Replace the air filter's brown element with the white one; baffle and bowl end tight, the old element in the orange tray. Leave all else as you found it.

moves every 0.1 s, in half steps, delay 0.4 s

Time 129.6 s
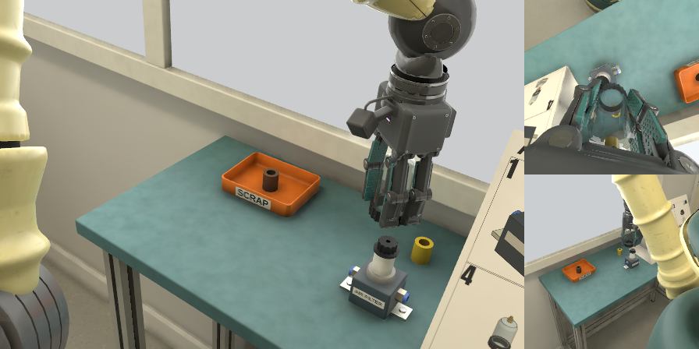C532 R547598392500600501478499597046e448472388

hold
R499516498
R499532498
R500540500
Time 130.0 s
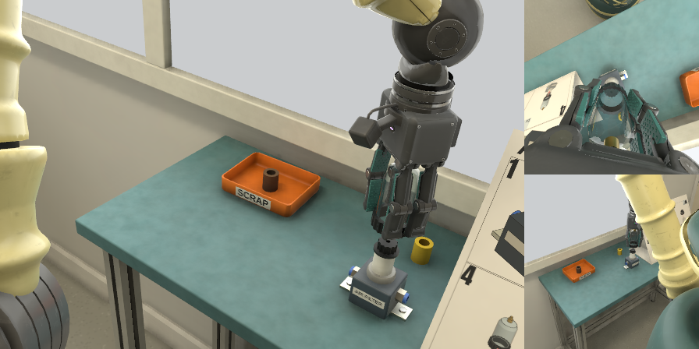C532 R547598388500600500478500597046e448471385

R500540500
R500540500e525510516
R498542499e527510516
R498540499
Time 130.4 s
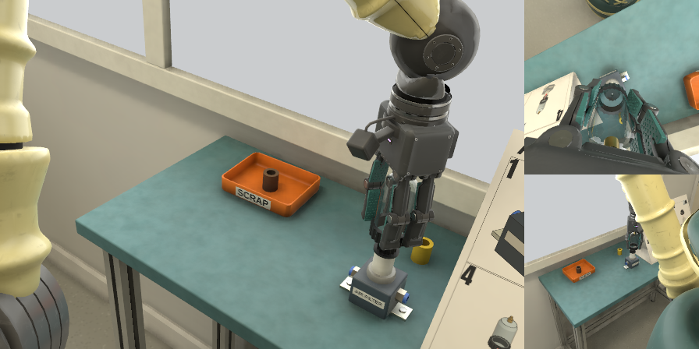C532 R547602388500600500478500598046e450471386

R500530500
R500520500
R498514499
R498510499
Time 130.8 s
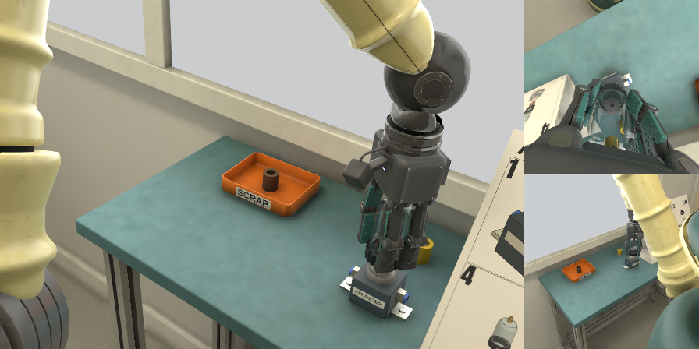C532 R547612388500600500478500597046e457473389

R500508500
hold
R500508500
R500508500498500499500
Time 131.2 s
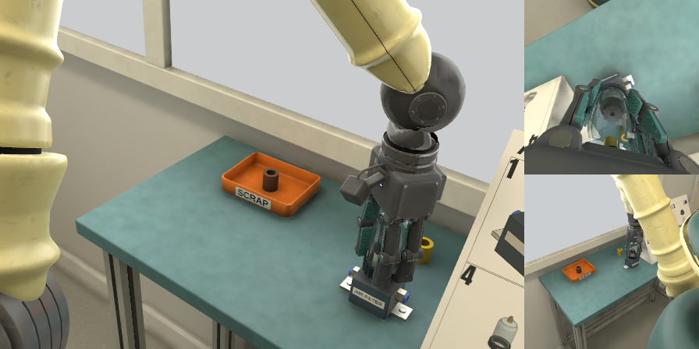C532 R547616388500600501478500597046e461474390

hold
hold
R500506500
R502502501
R501502502
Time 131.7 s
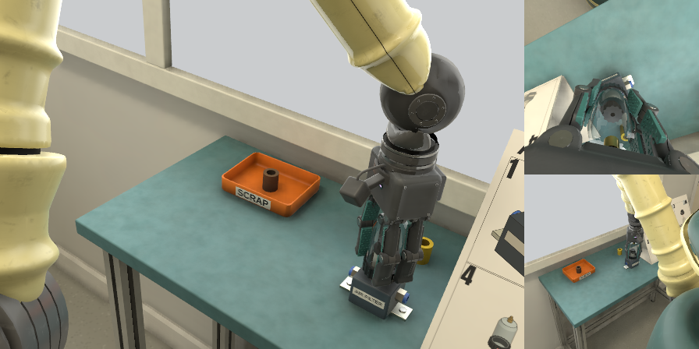C532 R547616388500600501477499597046e462473389

R499502502
R496500501
hold
R497498497
R497498495
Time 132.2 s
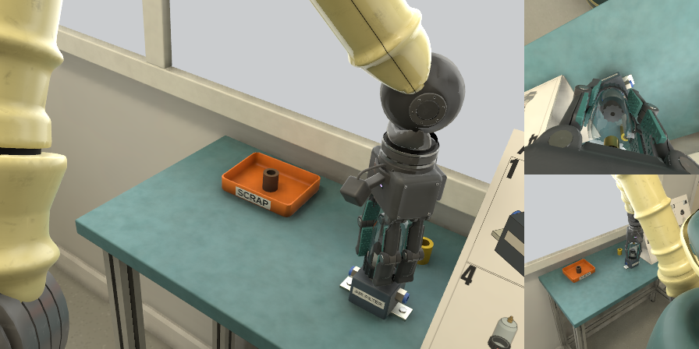C532 R547617388500600500478500597046e461474390

hold
R497498495
R499498496
hold
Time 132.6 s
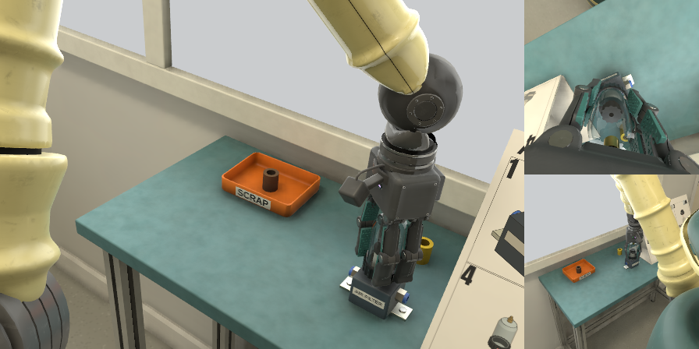C532 R547617388501600500478500597046e461474390

R501498498
hold
R499498498
hold
R499500498
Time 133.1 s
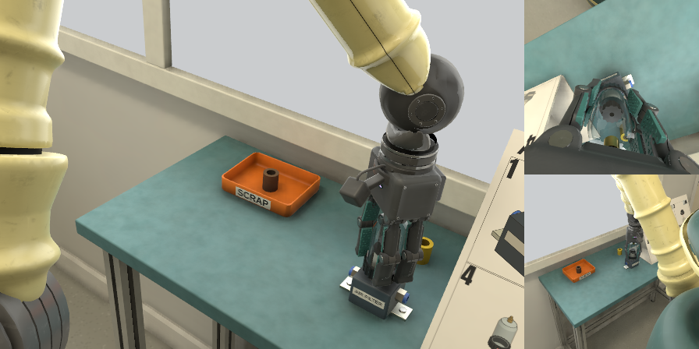C532 R547617388500600501477499597046e462474389

R499502498
R499504498
hold
R497502495
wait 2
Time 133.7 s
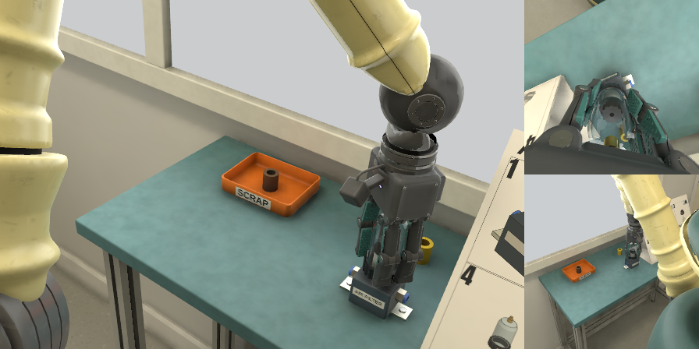C532 R547617388501600500478500597046e462474389

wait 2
R497502497500508500500
R497502497500524500500
R497502497499558502500e476534553
R497502497499592502500
R497502497500608500500
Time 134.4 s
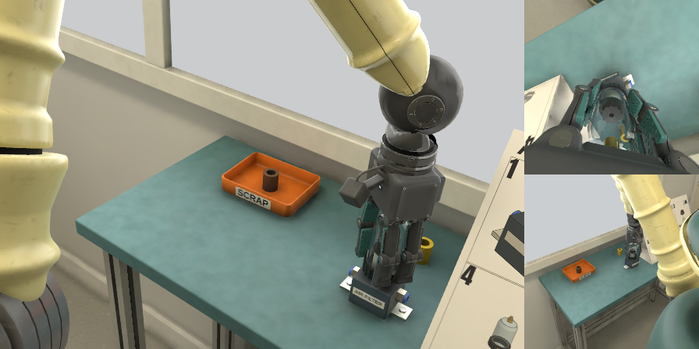C532 R547617388501600501478500598046e462474389

R497502497498610499500e462570589
R497502497498612499500
R497502497498612499500e469578578
R496502499498610499500
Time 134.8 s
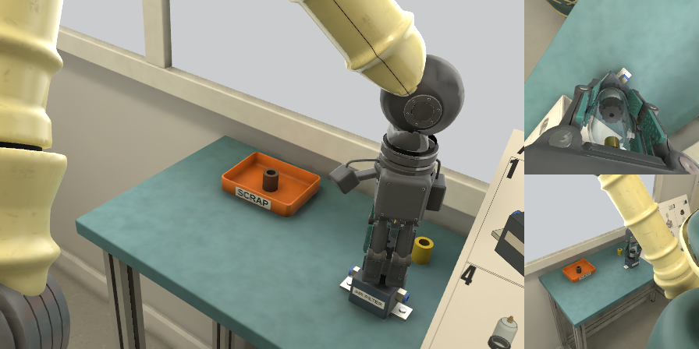C532 R547617389500600501529499596046e457480399

R496502499498610499500e475578566
R498502499500612500500e480578561
R498502499499612502500
R498502499499610502500e488572549
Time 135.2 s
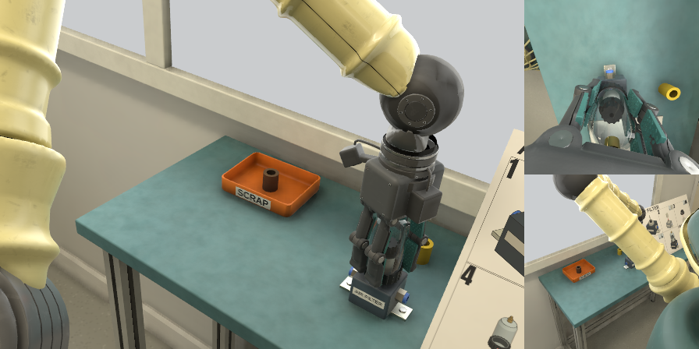C532 R547617389500600501590499543046e449495416

R498502499500610500500
R498502499499608502500e493566540
R499502498499602502514
R499502498500560500500
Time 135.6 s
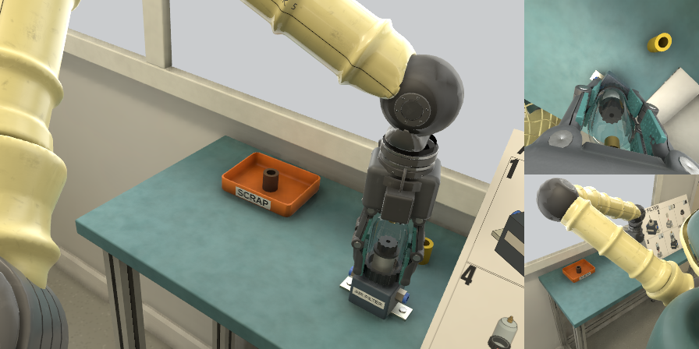C532 R547617389501600501593500462046e445510428

R499502498500506500500
R498500499500452500500e503478488
R498498499500416500500
R498498499500398500500e507444469
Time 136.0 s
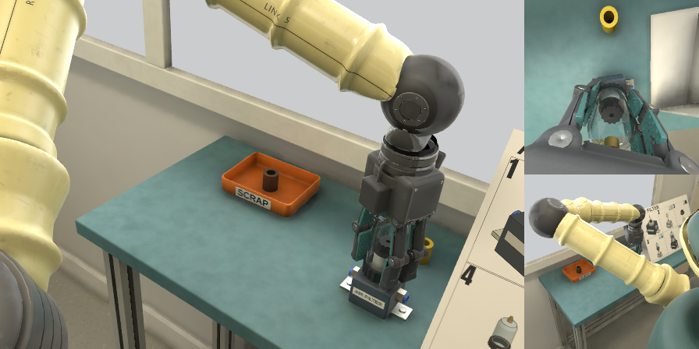C532 R547617389500600500542500409054e442523437

R499498498500392500500
R500498500498390499500e512438458
R500498500500390500500e513438454
R500498500500390500500
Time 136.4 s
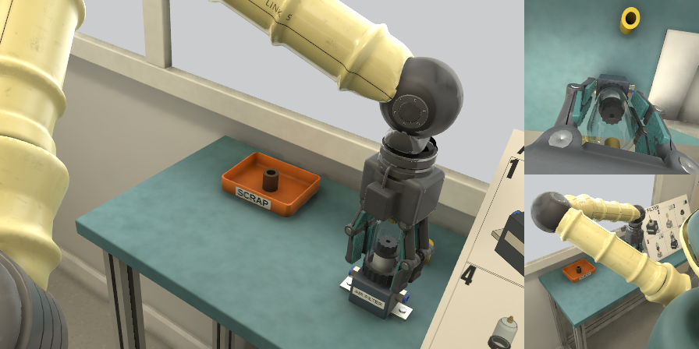C532 R547618389500600501575500434060e443519434

R501498498500392500500e521434444
R500496500500392500500
R498498501500390500500e525432434
R498498499500390500500
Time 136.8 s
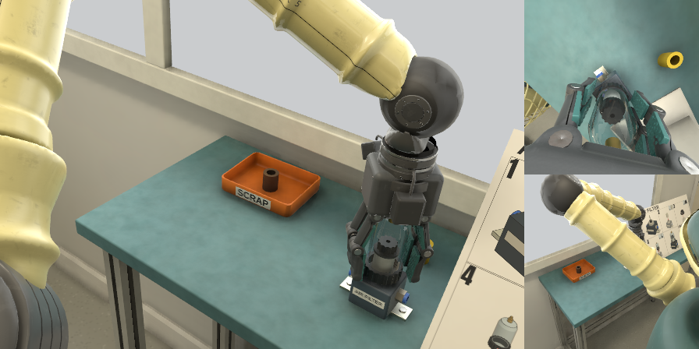C532 R547618388500600500599500512060e446505425

R501498498500392500500e534436425
R500498500500390500500
R498498499500394500460
R498498499500436500460
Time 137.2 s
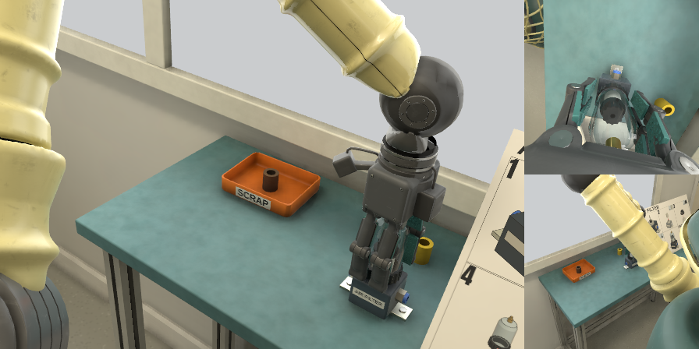C532 R547618388500600500558500582060e451490412

R500498500500490500460e501498498
R499500498498546499490e476528545
R499500498498588499490e461550578
R499500498498608499490
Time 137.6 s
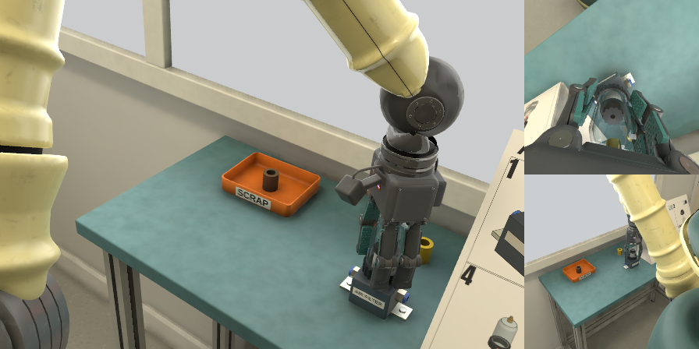C532 R547617388500600501483499599049e460476393

R499500498498612499500e457572592
R499500496498612499500
R499500496498614499500e466580582
R499500496498614499500
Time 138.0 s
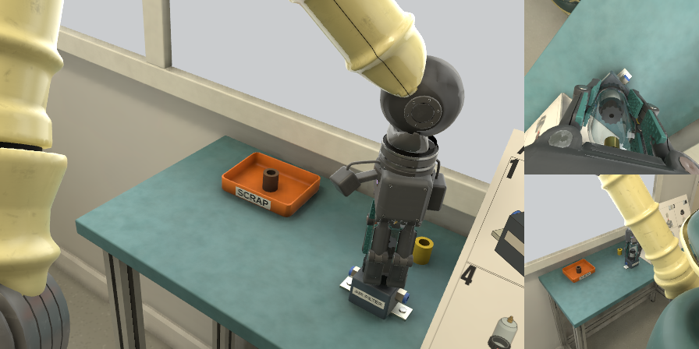C532 R547617389500600501523499597047e457480399

R499500496498614499500e474580569
R499500496498614499500
R499500498498612501500e481578557
R499500498498612499500
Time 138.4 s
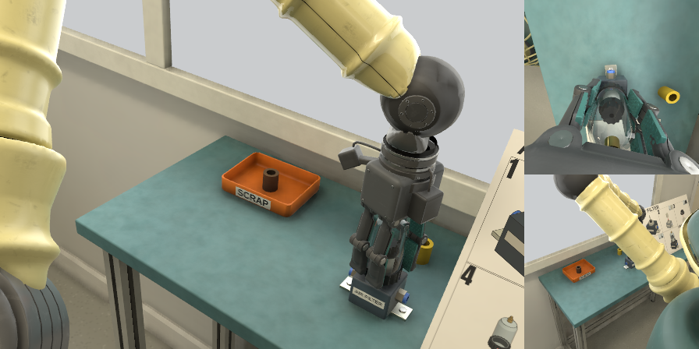C532 R547617389500600501588499548047e449494416

R499500498498612499500e487572546
R499500498498612499500e490570543
R499500498498610499500e491568539
R499500498498608499500e492566533
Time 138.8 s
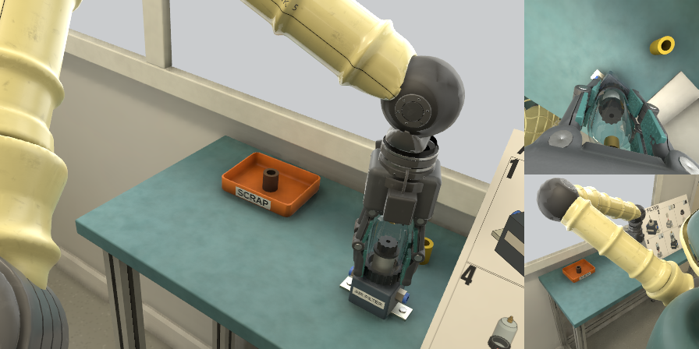C532 R547617389500600501595500467047e445510428

R499500498498606499513e493564531
R499500498498574499500
R499502498498524499500
R498500499500470500500e499490496
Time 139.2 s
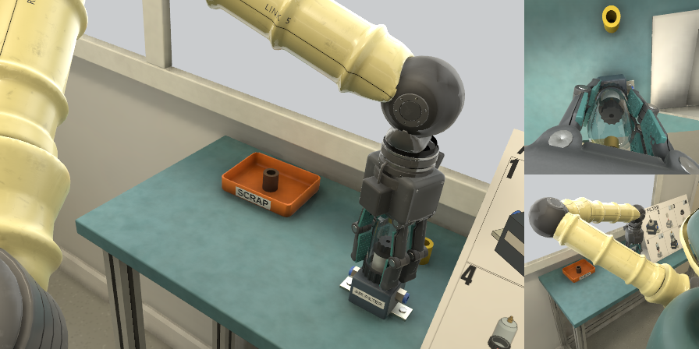C532 R547617389500600501541500409047e443523437

R499498502500426500500
R499498502500402500500e501450475
R498498499500396500500
R499498498500394500500e507444469
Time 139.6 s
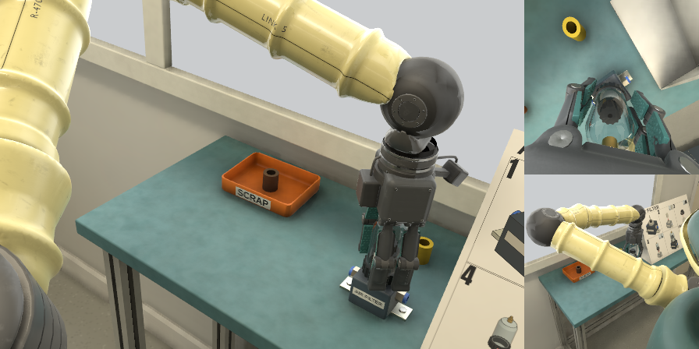C532 R547618388500600500505500400060e442531441

R501498498500392500500
R500500500500392500500e511440462
R499498502500392500500
R498498499500390500500e513436454
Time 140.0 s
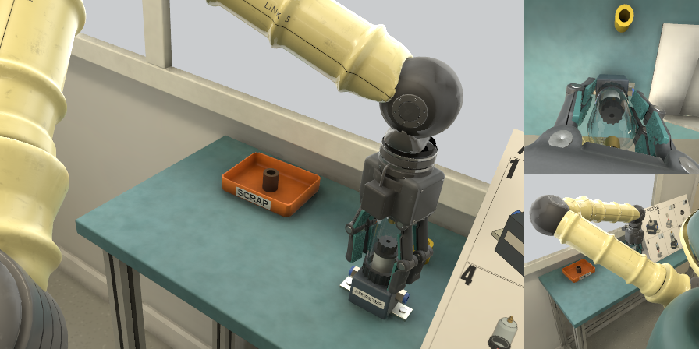C532 R547618388500600500570500429060e443521436

R499498498500390500500
R500498500500392500500e521434444
R500498500500392500500
R498498499500390500500e528434433
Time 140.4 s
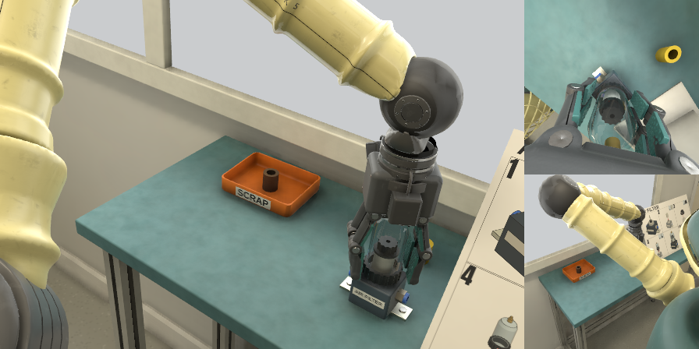C532 R547618388500600500600500504060e445508427

R498498499500390500500
R500498500500390500500
R500498500500392500500e539440418
R500498500500412500500
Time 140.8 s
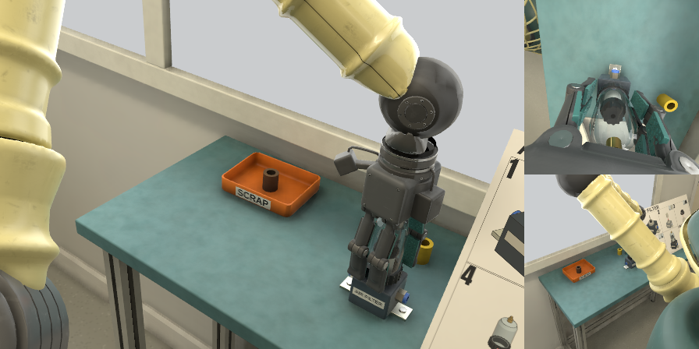C532 R547618388500600500565500576060e450493414

R498498501500456500500
hold
R499498502500500500500
hold
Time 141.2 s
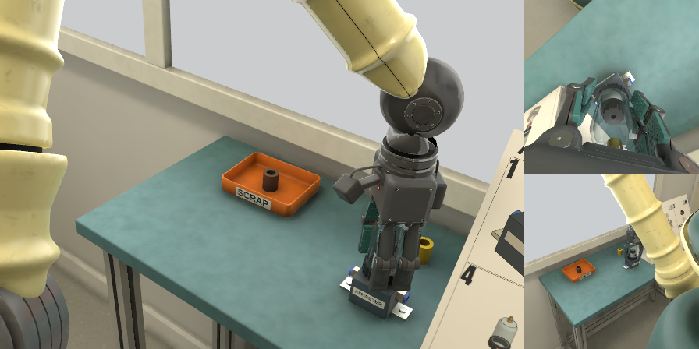C532 R547618388500600500489500599060e458479397

R501500498500504500460
R498500499500512500460
R498500499500536500460
R499500498498572499460e466544565
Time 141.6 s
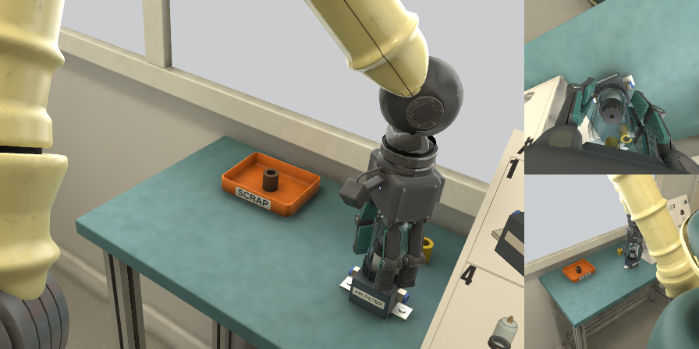C532 R547617388500600500477500597060e461476392

R499500496498600499490
R499500498498610499490e460570588
R499500496498612499490
R499500496498610499500e469576578
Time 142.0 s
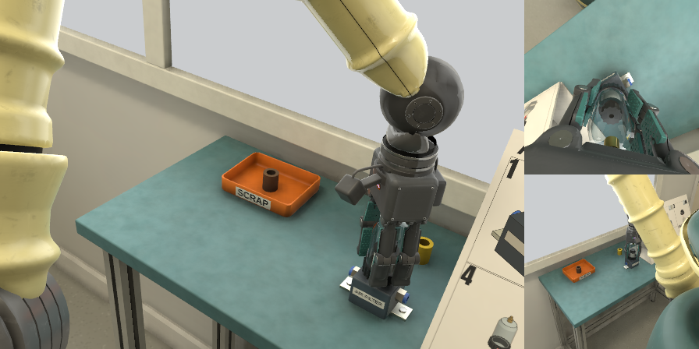C532 R547617389500600501497499600047e459477395

R499500496498610499500
R497500495498612499500e474578567
R497502495498612499500
R497502495498612501500e482574555
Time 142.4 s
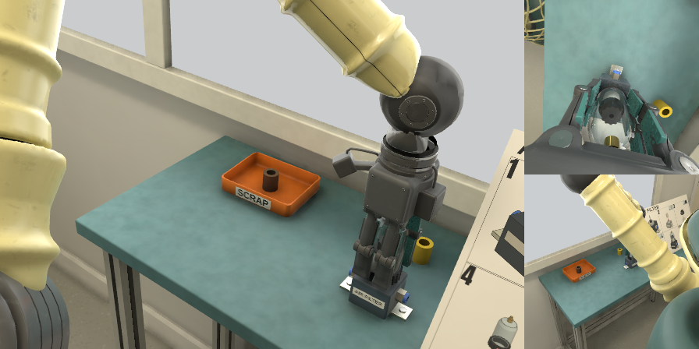C532 R547617389500600501571499571047e451491412

R497502495498610501500
R497502497498610499500e487574546
R497502497498610499500
R497502497498610499500e494566536
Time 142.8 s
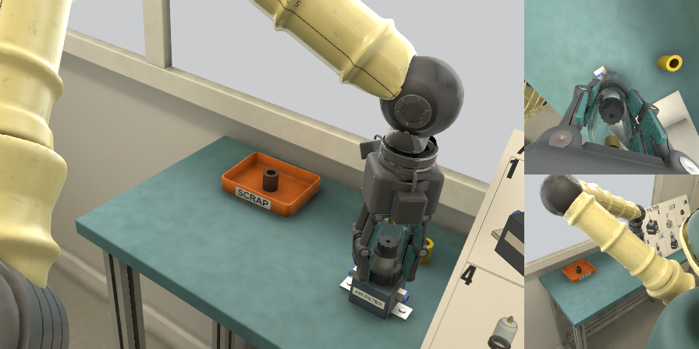C532 R547617389500600501600500495046e446506426

R497502497498608499500e494566534
R497502497498606499500e495564530
R497502497499590502513
R499502498499544502500e500528513
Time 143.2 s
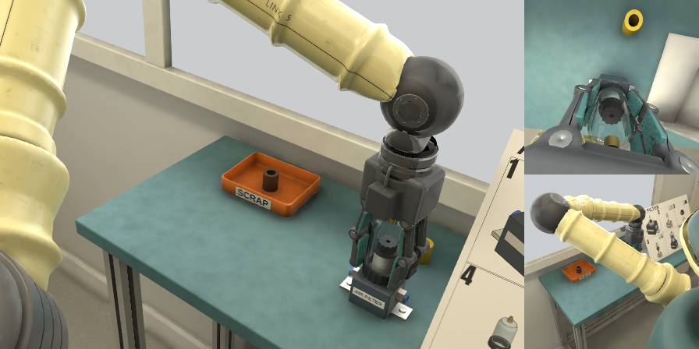C532 R547617389500600501564500423046e443520435

R498500499498490499500
R498500499498440499500e497474489
R499498498500408500500e504452478
R501498496500398500500
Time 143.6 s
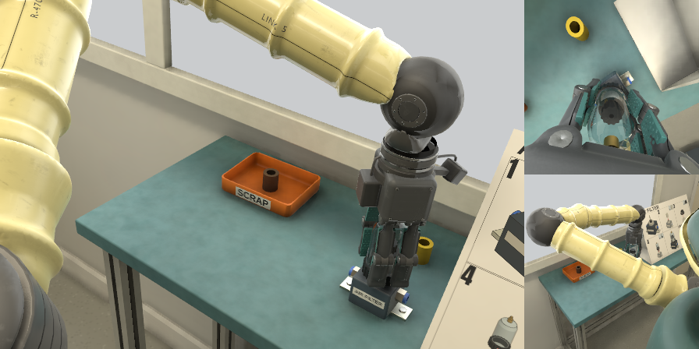C532 R547618389500600501500501400053e442531441

R500498500500396500500e506444471
R498498499500394500500
R498498499500392500500e509442463
R500498500500390500500
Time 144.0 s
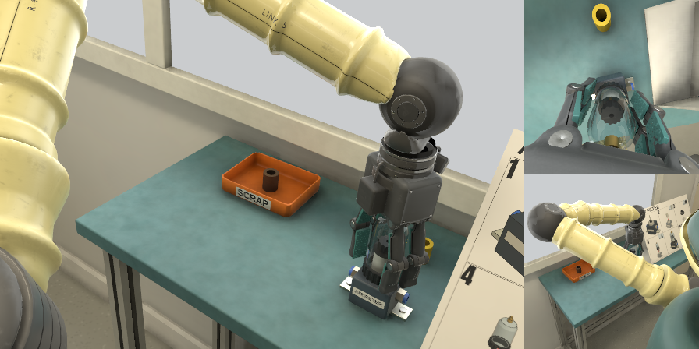C532 R547618388500600500548500412060e442527439

R500498500500390500500e513438456
R498498499500392500500
R498498499500392500500e517434449
R500498500500390500500
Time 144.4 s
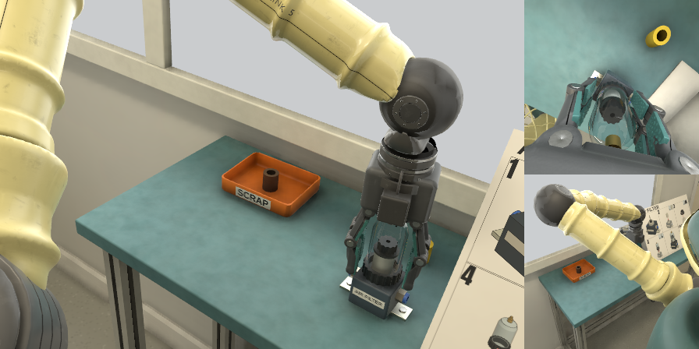C532 R547618388500600500597500475060e444514431

R500498500500390500500e527434437
R500498500500392500500
R498498499500392500500
R500498500500390500500e536438421
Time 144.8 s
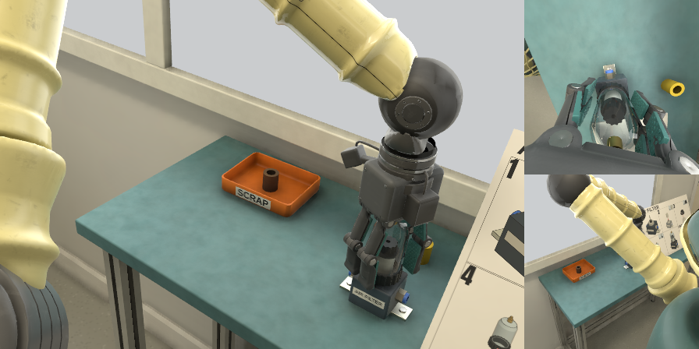C532 R547618388500600500584500554060e448499421

R501498498500400500460
R500498500500446500460
R498498501500500500460
R498500501498554499500
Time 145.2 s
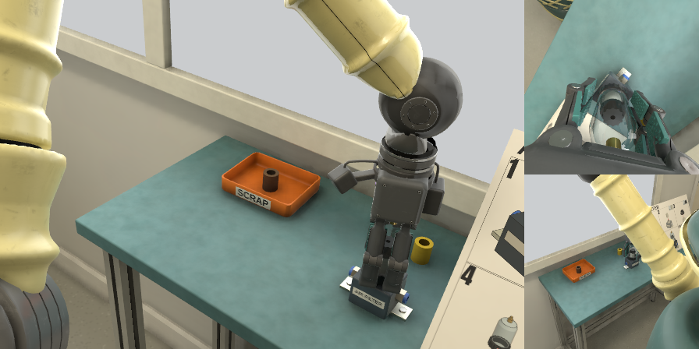C532 R547618388500600500516500599060e455484405

R498500499500592500500e462556579
R500500500500608500500
R500500500500608500460
R499502496500608500490e470570573
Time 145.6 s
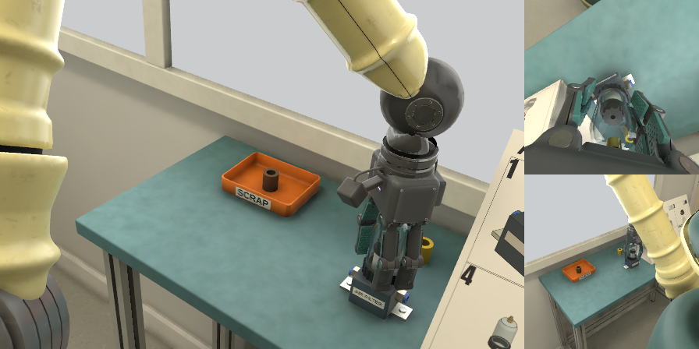C532 R547618388500600500491500600060e459478396

R499502496498610499490
R499502496498612499490e477574564
R499502496498610499500
R499502496498610499500e484572554
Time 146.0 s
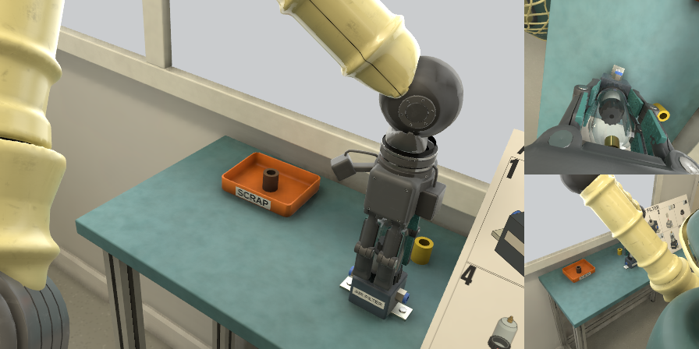C532 R547617389500600501565499576047e451491412

R497502495498610501500e487574552
R497502495498610501500
R497502495498610501500e493568540
R497502495498608501500
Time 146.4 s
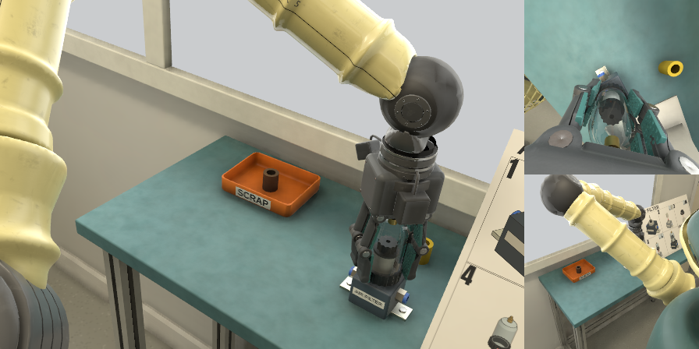C532 R547617389500600501600500503047e446506425

R497502495498606501500e497562532
R497502495499604502500e497562532
R495502494500602500513
R495502496499562502500
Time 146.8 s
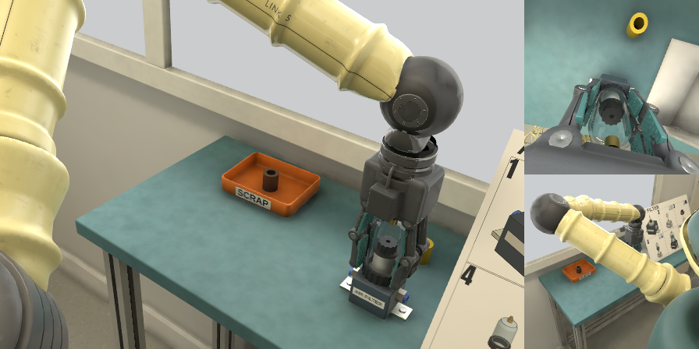C532 R547617389501600501569500428047e443520435

R496502499499510502500
R501500498500458500500e504484493
R501500498500418500500
R499498498500400500500e503448476
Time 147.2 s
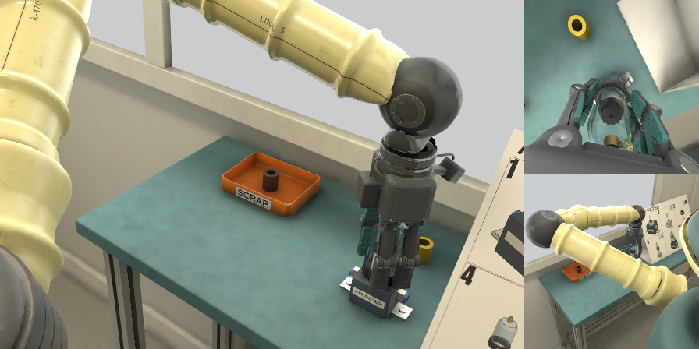C532 R547618388501600500502500400060e442533441

R500498500500396500500
R500498500500394500500e506444471
R500498500500392500500
R498498499500390500500e509440463
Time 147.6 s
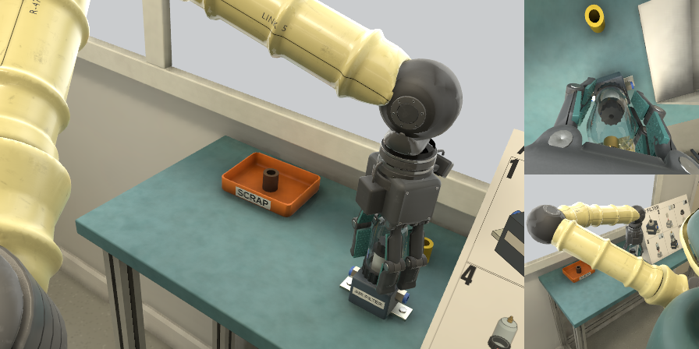C532 R547618388500600500540500408060e442529440

R498498499500390500500
R500498500500390500500e513436454
R500498500500390500500
R500498500500392500500e520436447
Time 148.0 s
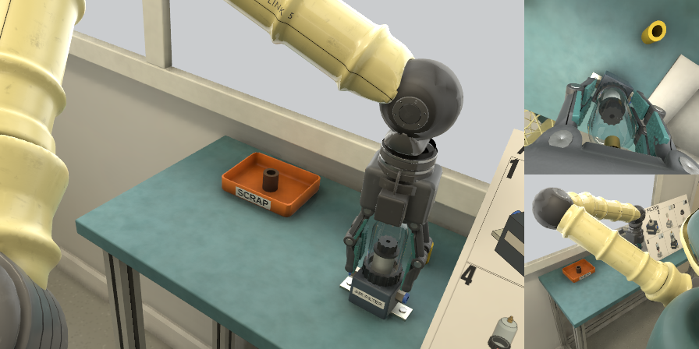C532 R547618388500600500594500466060e444516433

R498498499500392500500
R498498499500390500500e525434436
R501498498500390500500
R501498498500390500500
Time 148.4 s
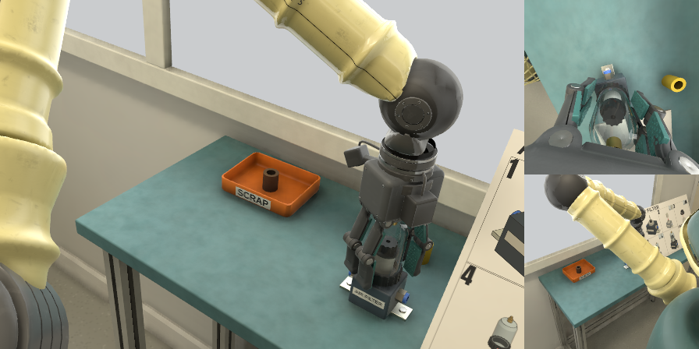C532 R547618388500600500588500548060e447502423

R500498500500392500500e536438421
R498498499500420500500
R498498501500464500500
hold
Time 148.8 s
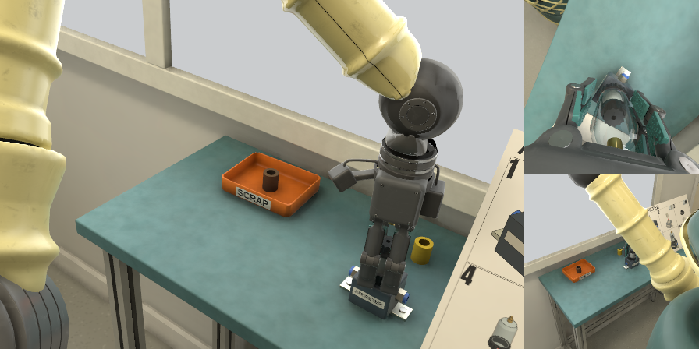C532 R547618388500600500524500597060e453487408

hold
R500498500500504500460
R500500500500510500460
R500500500500522500460
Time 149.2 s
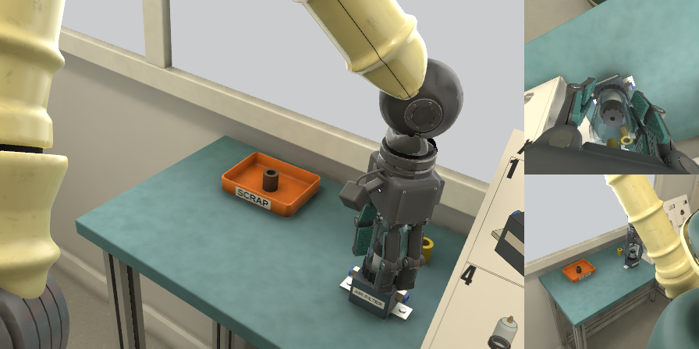C532 R547618388500600500477500597060e459478396

R499502498500556500490e475534549
R499502498498592499490
R499502498498608499490
R499502496498612499500e466572582
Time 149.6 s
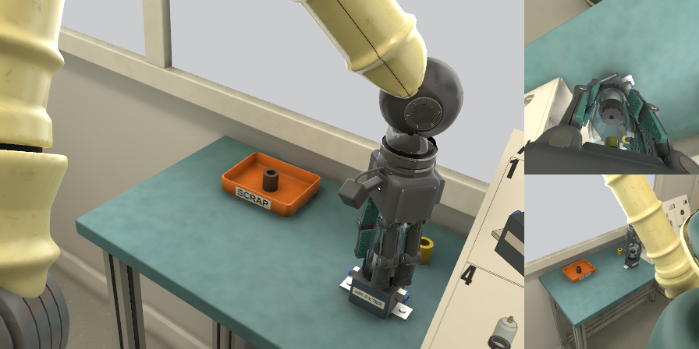C532 R547618388500600500482500598047e459478396

R499502496498612499500
R499502496498612499500e473578571
R497502495498612501500
R497502495498612501500e480578561
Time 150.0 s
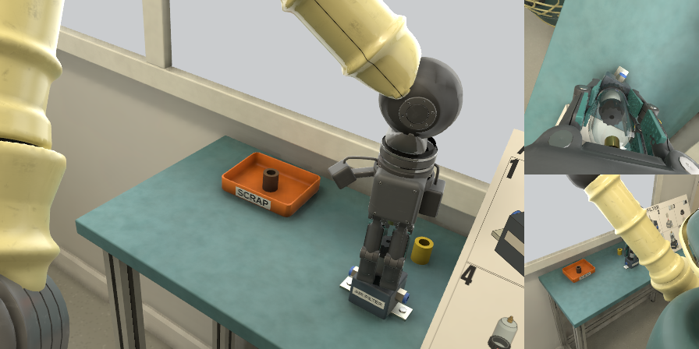C532 R547618389500600501547499588046e453488409

R497502495498612501500
R497502495498612501500e487574550
R497502495498610501500
R497502495498610501500e492570541
